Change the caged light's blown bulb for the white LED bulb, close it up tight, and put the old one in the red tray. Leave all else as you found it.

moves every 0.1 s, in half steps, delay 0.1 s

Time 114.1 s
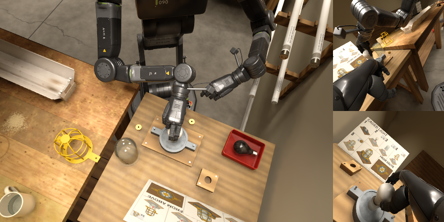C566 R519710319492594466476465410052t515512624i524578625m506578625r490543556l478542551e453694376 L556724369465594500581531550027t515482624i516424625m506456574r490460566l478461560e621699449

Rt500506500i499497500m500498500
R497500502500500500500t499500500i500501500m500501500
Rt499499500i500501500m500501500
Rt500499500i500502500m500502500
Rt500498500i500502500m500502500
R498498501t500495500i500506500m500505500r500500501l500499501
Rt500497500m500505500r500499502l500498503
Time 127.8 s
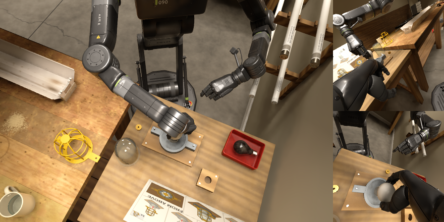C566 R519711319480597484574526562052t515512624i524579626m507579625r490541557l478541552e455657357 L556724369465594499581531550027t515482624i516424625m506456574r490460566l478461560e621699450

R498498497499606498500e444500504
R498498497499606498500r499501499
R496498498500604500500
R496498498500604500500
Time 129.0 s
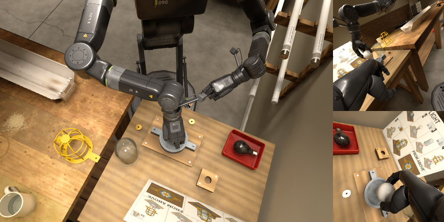C566 R519711318497596526515526405052t514512624i524579626m507579626r490542556l478542551e441657359 L556724369465594500581531550027t515482624i516424625m506456574r490460566l478461560e621699450

R494498506501606502500
R496498505501606502500e550508497
R497498507501606502500
R497498507501592502500
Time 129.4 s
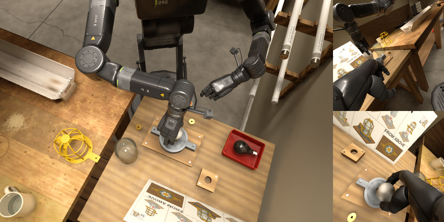C566 R518711318515596522449526418052t515512625i524578626m507579626r490543556l478542551e449659358 L556724369465594500581531550027t515482624i516424625m506456574r490460566l478461560e621699450

R499498506501570502500e538504500
R499498506501542502500
R500498504501520502500
hold
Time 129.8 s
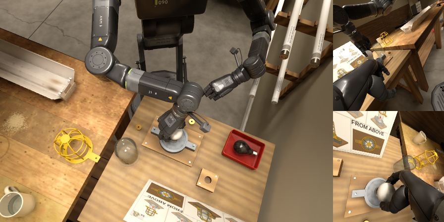C566 R518711318522597514419526447052t515512625i524579626m507579626r490543556l478542551e456660358 L556724369465594500581531550027t515482624i516424625m506456574r490460566l478461560e621699450

hold
Rt502516498i499491498m500491498
Rt501507499i499496499m500496499
Rt500499500i500501500m500501500
Rt500499500
Rt500498500i500501500m500501500
Rt500498500i500502500m500501500
Rt500496500i500503500m500503500
Rt500498500i500506500m500506500r500498503l500499501
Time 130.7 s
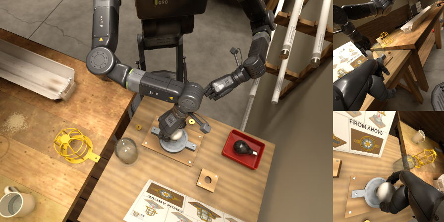C566 R518711319522597514419526448058t515509624i524582625m507582626r490543556l478542551e457660358 L556724369465594500581531550027t515482624i516424625m506456574r490460566l478461560e621699450

Ri500504500r500497504l501498505
Ri500501500m500502500r500498507l500499504
Rl500499502
R496498500499484498500r500500504l500500502
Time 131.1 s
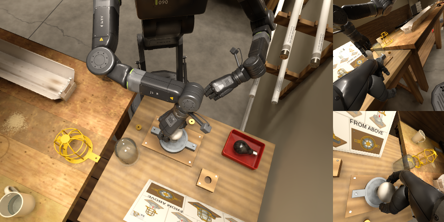C566 R519711319521597514419526448065t515507624i524586626m507587626r490540561l478540555e457660358 L556724369465594500581531550027t515482624i516424625m506456574r490460566l478461560e621699450

R497498499499460498500
R499498498500426500500r500500502l500500503e463484497
R502498499500398500500t500501500
R502498499500382500500l501500501
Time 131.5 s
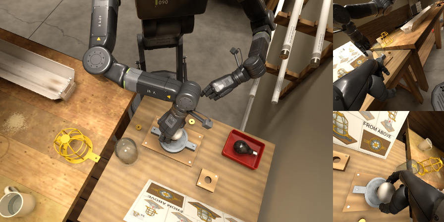C566 R519711318518597519434526429064t515507624i524586626m507587626r490540565l478540557e453659358 L556724369465594500581531550027t515482624i516424625m506456574r490460566l478461560e621699450

R503496501500378500500l501500501e446484503
R503496501500376500500
R504498502499376498500
R502498503499376498500
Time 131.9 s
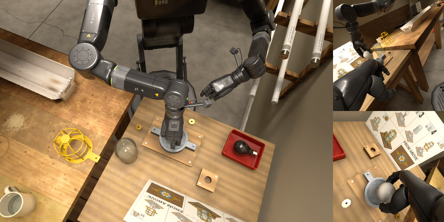C566 R519711319498596526506527404064t515508624i524586626m507587626r490540566l479540559e444656358 L556724369465594499581531550027t515482624i516424625m506456574r490460566l478461560e621699450

R502498503499378498500e480494503
R500498504500380500500
R501496506502382499500
R501496506502380499500
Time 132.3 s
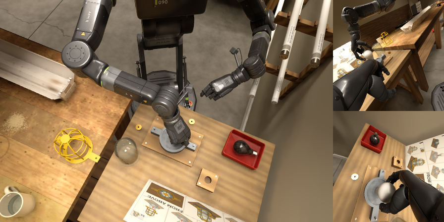C566 R519712319479596516575527439064t515508624i524586626m507587626r490540566l479540559e439655359 L556724369465594499581531550027t515482624i516424625m506456574r490460566l478461560e621699450

R500498507499382498500
R499498506499380498500
R497498507500378500500
R497498507500376500500e563492491
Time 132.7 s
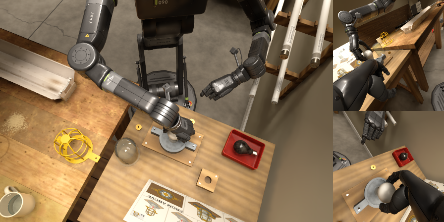C566 R519711319474596497596526512064t515508624i524586626m507587626r490540566l479540559e445657358 L556724369465594500581531550027t515482624i516424625m506456574r490460566l478461560e621699450

R497498507500376500500
R494498506500376500500
R493498504500376500500
R492498503500374500500e561478500
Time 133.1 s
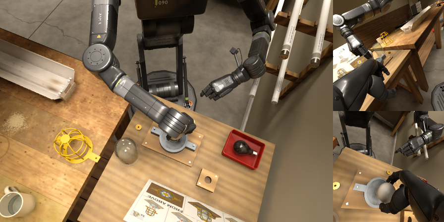C566 R519711319485597479556526578064t515508624i524586626m507587626r490540566l479540559e457655357 L556724369465594500581531550027t515482624i516424625m506456574r490460566l478461560e621699450

R492498503500376500500
R494496501500388500500
R494498501500412500500
R494498499498442501500
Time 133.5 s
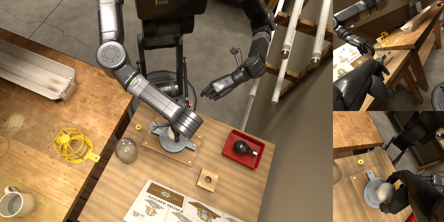C566 R519711319505597475482526595064t515508624i524586626m507587626r490540566l479540559e467652357 L556724369465594499581531550027t515482624i516424625m506456574r490460566l478461560e621699450

R496498500498472501500
hold
hold
R499498503500500500500
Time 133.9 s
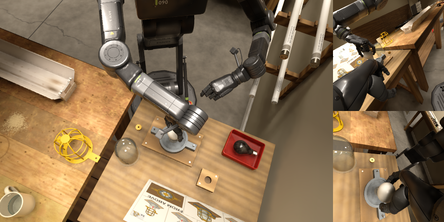C566 R519711319511597476457526586064t515508624i524586626m507587626r490540566l479540559e468651357 L556724369465594500581531550027t515482624i516424625m506456574r490460566l478461560e621699450

Rt500503500i500498500m500497500
R497498502t500505500i500496500m500495500
Rt500505500i500495500m500495500
Rt500505500i500495500m500495500
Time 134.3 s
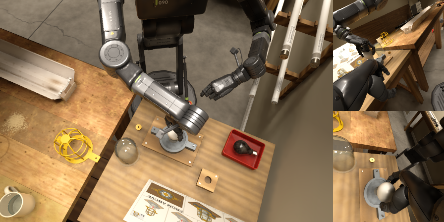C566 R519711319511597477457526586057t515511624i524583626m507583626r490540566l479540559e468651357 L556724369465594499581531550027t515482624i516424625m506456574r490460566l478461560e621699450

Rt500499500i500495500m500494500
Rt500502500i499499500m500498499
Rt501510499i499496499m500496498r500500498l500500499
Rt501518498i499494499m500494498r500500497l500500497
R498498501500504500500t502519498i499492499m500492498l501500497
R499498503500518500500i499491499m500490498r500500497
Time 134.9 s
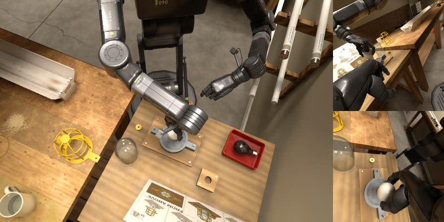C566 R519711319511597476457526587053t515513624i524580625m506580625r490540564l478540557e468651357 L556724369465594500581531550027t515482624i516424625m506456574r490460566l478461560e621699450

R500500504500540500500r500500497l501501498
R500500504502568499500l500500498e490506499
R501500502502588499500t501519497r500500497l500500498
R501500502500600500500
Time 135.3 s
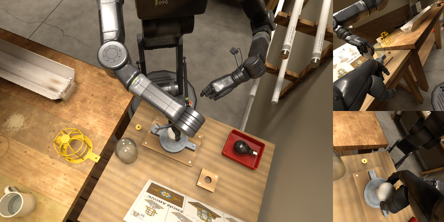C566 R519711319503597474487526596052t515513624i524579625m507580625r490540561l479540555e467652357 L556724369465594499581531550027t515482624i516424625m506456574r490460566l478461560e621699450

R503500501500602500500t500519497r500501497l500501498
R503500501499602498500e451514500
R502500499501604497500
R502500499501604497500r500501499l500501498
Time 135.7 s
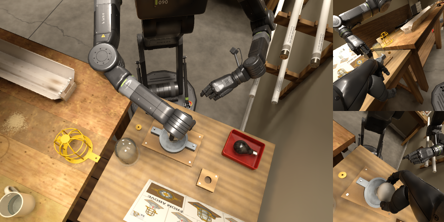C566 R519711319486596477550527582052t515513624i524579625m507580625r490541558l478541552e460655357 L556724369465594499581531550027t515482624i516424625m506456574r490460566l478461560e621699450

R502500499502602499500e444508504
R499500498500602500500
R499500498500604500500m499492499r500501499
R499500498499602498500
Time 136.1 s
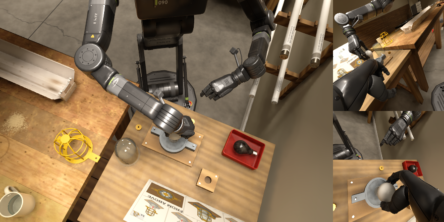C566 R519712319475596492591526531052t514513624i524579625m506580625r490542557l478542551e449656357 L556725369465594500581531550027t515482624i516424625m506456574r490460566l478461560e621699450

R498500497499602498500e457492506
R496500498499602498500
R496500498500602500500
R496500498500602500500
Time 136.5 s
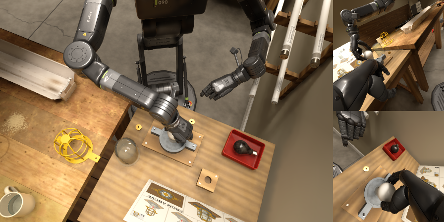C566 R519712319476597509590526466052t514513624i524579625m506580625r490542556l478542551e441655358 L556724369465594499581531550027t515482624i516424625m506456574r490460566l478461560e621699450

R496500498500604500500
R494500499499604498500
R496500500500602500500
R494500501500604500500t503518497m500491498r499501500e521500496
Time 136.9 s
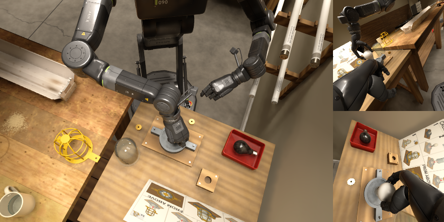C566 R519712318487597522548526416052t514513624i524579625m506580625r490542556l478542551e439655359 L556724369465594500581531550027t515482624i516424625m506456574r490460566l478461560e621699449

R494500501500604500500
R494500501500602500500
R495500503500600500500
R495498503500584500500
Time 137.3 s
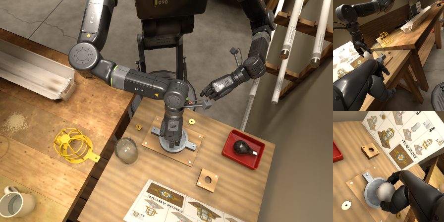C566 R519712318505597526483526405052t514513624i523579625m506580625r489543556l478542551e444656358 L556724369465594500581531550027t515482624i516424625m506456574r490460566l478461560e621699450

R496498505500566500500e531502497
R496500505501552502500
R496498505501546502500
R498498504500544500500
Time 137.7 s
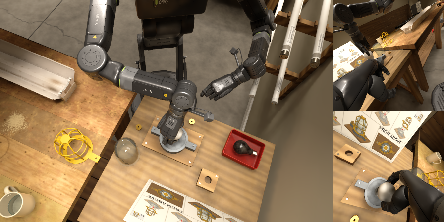C566 R519712318515597521445526421052t513513624i524580625m506580625r489543556l478542551e450657358 L556724369465594500581531550027t515482624i516424625m506456574r490460566l478461560e621699450

R496498505500544500500
R496498505500544500500t509518498i498491499
R496500505501542502500
R498500501500530500500t513517498
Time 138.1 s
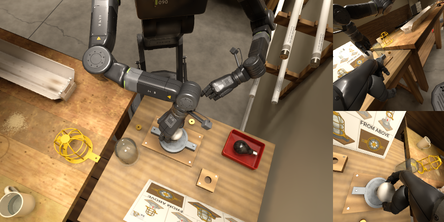C566 R518712319520597516424526440051t508514623i525579625m506580625r489543556l478542551e454659358 L556724369465594499581531550027t515482624i516424625m506456574r490460566l478461560e621699450

R500500500
Rt515517498i497490499
hold
Rt516518498
Rt508509500i498495500m500496500
Rt499500500i501500500m500499500
Rt500499500i500501500m500501500
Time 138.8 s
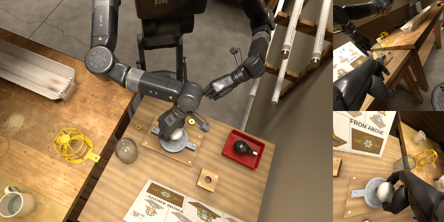C566 R518712319522597514419525446051t508514623i525580625m506579625r489543556l478542551e456660358 L556724369465594499581531550027t515482624i516424625m506456574r490460566l478461560e621699450

Rt500499500i500502500m500502500
Rt501498500i500502500m500502500
Rt501498500i500503500m500503500
Rt504491501i500508500m500509500r500498503l500499503
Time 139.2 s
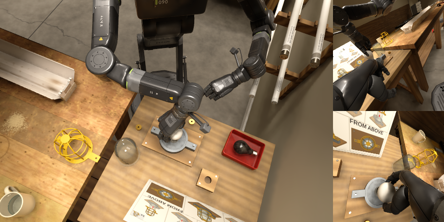C566 R518712319521597514419526447056t507511623i525582625m506582625r489543556l478542551e456660358 L556724369465594500581531550027t515482624i516424625m506456574r490460566l478461560e621699450

Rt506487501i499512500m500513500r501497504
Rt506484501i499515500m500516500r500498506l501498506
Rt504485499i499512500m500516500r500500504l501499503
Rt502490498i499508499r500500503
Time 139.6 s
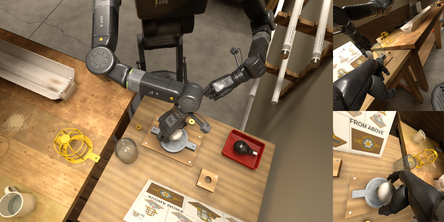C566 R519712319522597514419526447088t513495625i525598626m506598626r490540562l478540556e457660358 L556724369465594499581531550027t515482624i516424625m506456574r490460566l478461560e621699450

Ri499505499r500500502l500500502
Ri500504499r500500502
Rt501499500r500500502
Rr500500502l500500502
hold
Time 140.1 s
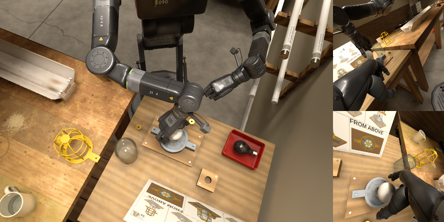C566 R518712319522597514419526447096t515488623i524606624m506606626r490540565l478540558e457660358 L556724369465594500581531550027t515482624i516424625m506456574r490460566l478461560e621699450

Rl501500501
hold
R498486501
R498466501e500474493
R497440502500498500500e493448488
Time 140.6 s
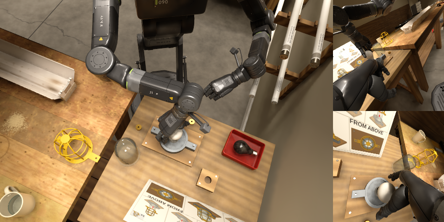C566 R518712319521597514419526447096t515488623i524606624m506606625r490540566l479540559e456660358 L556724369465594500581531550027t515482624i516424625m506456574r490460566l478461560e621699450

R493420500499496498500e489428486
R472424494496478493500e448428492
R439446481489446486500
R408474473483420480500
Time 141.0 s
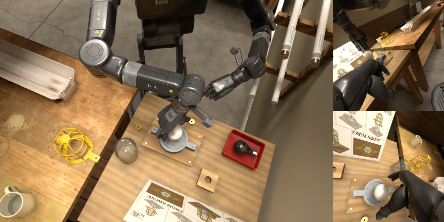C566 R517699318522597514422526443096t515488623i524605624m506606625r490540566l479540559e453648356 L556724369465594499581531550027t515482624i516424625m506456574r490460566l478461560e621699450

R395484467480408475500
R395488467479406473500
R399488466477406474500
R406490469478412476500
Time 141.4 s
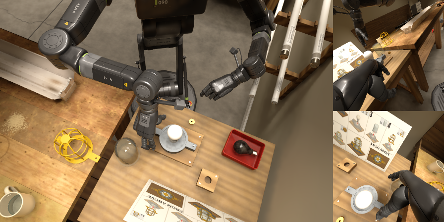C566 R499695312528594517471525408096t515488623i524605624m506606625r490540566l479540559e422647364 L556724369465594499581531550027t515482624i516424625m506456574r490460566l478461560e621699450

R415490470480420479500
R421492471483426480500
R427502473483432480500
R427516473483434480500
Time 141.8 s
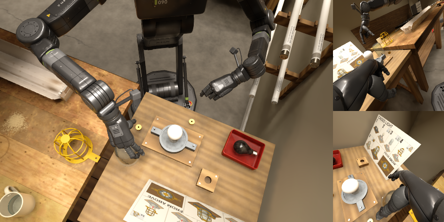C566 R482693306531593522528513405096t515488623i524605624m506606625r490540566l479540559e404650375 L556724369465594499581531550027t515482624i516424625m506456574r490460566l478461560e621699450

R443528481486450485500
R470538490490470492500
R493532500
hold
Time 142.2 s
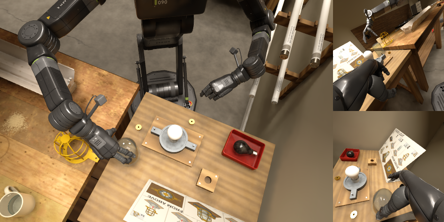C566 R471698302533591524559500419096t515488623i524605624m506606625r490540566l479540559e403656377 L555724369465594500581531550027t515482624i516424625m506456574r490460566l478461560e621699450

hold
hold
R501498502
hold
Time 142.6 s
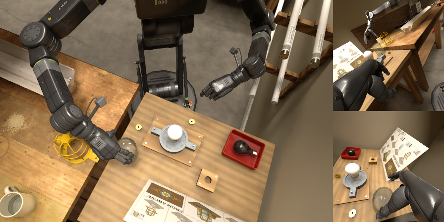C566 R471700302533591524560500420096t515488623i524605624m506606625r490540566l479540559e403657378 L556724369465594500581531550027t515482624i516424625m506456574r490460566l478461560e621699450

hold
R504498502
hold
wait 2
R499518506
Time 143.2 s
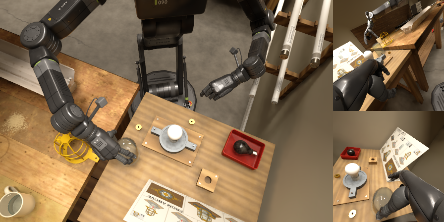C566 R471701302533591524560500420096t515488623i524605624m506606625r490540566l479540559e404657377 L556724369465594500581531550027t515482624i516424625m506456574r490460566l478461560e621699450

R496540509
R496558509
R497560507
R499554503
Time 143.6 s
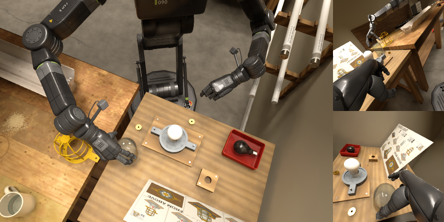C566 R471709303533591524560500420096t515488623i524605624m506606625r490540566l479540559e403660378 L556724369465594500581531550027t515482624i516424625m506456574r490460566l478461560e621699450

R501540502
R503520501500500500500
hold
R500500504
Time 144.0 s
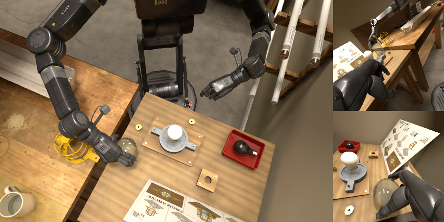C566 R471716303533591524560500420096t515488623i524605624m506606625r490540566l479540559e405663379 L556724369465594500581531550027t515482624i516424625m506456574r490460566l478461560e621699450

hold
hold
Rt500505501i500495501m501495500
hold
Rt500504501i500496500m500495500
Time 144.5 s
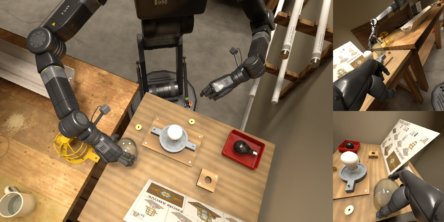C566 R471716303533591524560500420096t515491624i524601626m506603625r490540566l479540559e405663379 L556724369465594500581531550027t515482624i516424625m506456574r490460566l478461560e621699450

Rt500506500i500504499m500495500
Rm500495500
Rt500505500m500495500
Rm500495500
